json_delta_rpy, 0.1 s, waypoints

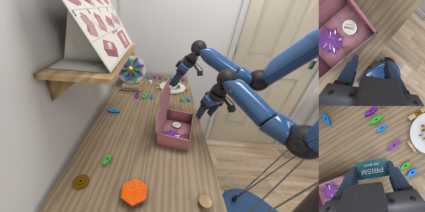R 675 -273 193, 44 -3 -90, -8 -100 0, 69. L 470 -113 120, 22 -19 -96, -68 -74 0, 62. Base. Camera 473 616 576, 26 -81 -53, -94 -35 7

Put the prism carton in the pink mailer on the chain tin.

{"right": {"position": {"x": 5.1, "y": -1.3, "z": -4.1}, "rotation": {"roll": 0.0, "pitch": 0.5, "yaw": 0.6}, "grip": 0.72}, "left": {"position": {"x": 4.6, "y": -1.2, "z": -2.8}, "rotation": {"roll": 0.3, "pitch": 0.7, "yaw": 0.0}}, "base": {"forward": -10.8, "left": 9.0, "turn_left": -1.0}}
